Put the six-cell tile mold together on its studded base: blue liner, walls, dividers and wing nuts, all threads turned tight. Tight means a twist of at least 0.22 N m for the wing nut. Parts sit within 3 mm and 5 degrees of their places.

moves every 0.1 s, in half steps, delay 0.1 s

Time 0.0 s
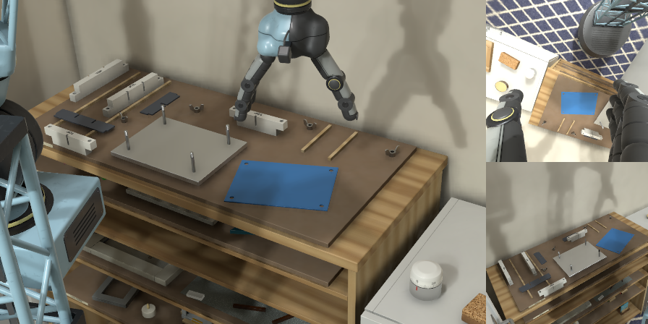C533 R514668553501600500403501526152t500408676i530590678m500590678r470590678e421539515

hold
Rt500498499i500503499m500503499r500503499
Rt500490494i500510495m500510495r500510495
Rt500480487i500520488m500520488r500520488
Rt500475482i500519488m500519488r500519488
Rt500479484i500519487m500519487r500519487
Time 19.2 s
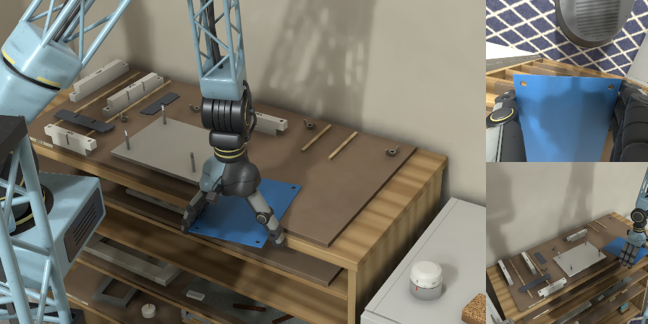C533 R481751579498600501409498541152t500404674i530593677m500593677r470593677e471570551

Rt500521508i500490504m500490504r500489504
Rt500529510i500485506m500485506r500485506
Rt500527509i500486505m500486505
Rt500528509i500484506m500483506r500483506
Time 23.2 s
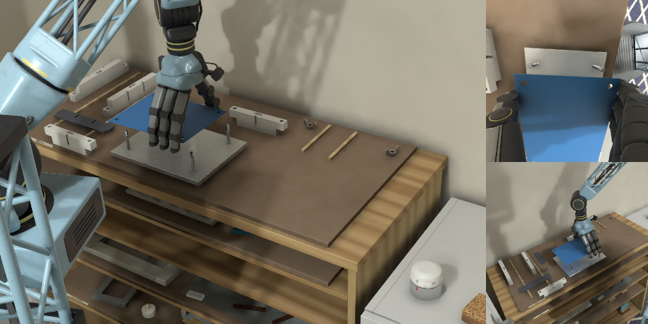C533 R457728647500600496443497418152t500405675i530591678m500591678r470591678e472579567

Rt500524508i500488504m500487504r500487504
R501502501t500525509i500486505m500486505r500486505
R507506496t500526509
R518512490503500500500
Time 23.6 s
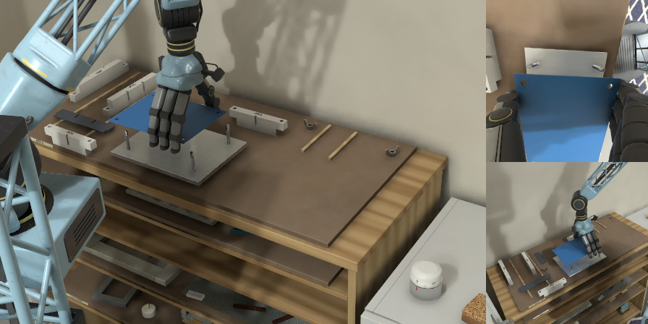C533 R457728647500600497443497418152t500406675i530591678m500591678r470591678e472579566

R523518487504500502500i500487504
R521518487
R512518492
R504516499
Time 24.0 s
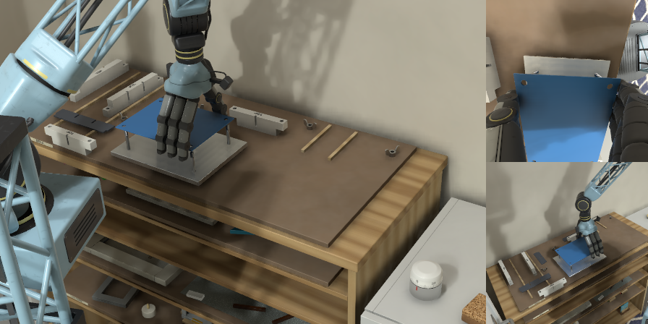C533 R461732644499600498443498418152t500406675i530591678m500591678r470591678e475581565

R500516500
R500514500t500525508
R500514500
R500512500
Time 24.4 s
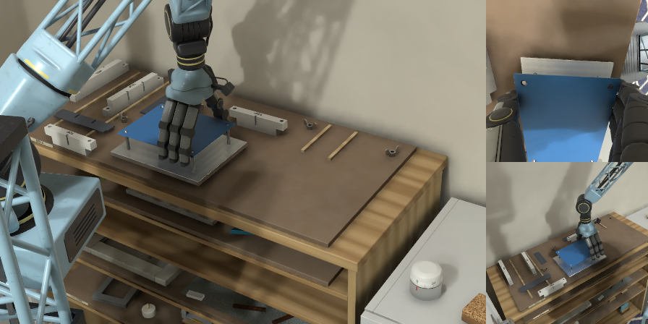C533 R462735644500600498443498418152t500406675i530591678m500591678r470591678e475582566

R500508500
R500504500t500523508i500488504m500487504r500487504
R499502501t500522508i500489504m500488504r500488504
Rt500520507
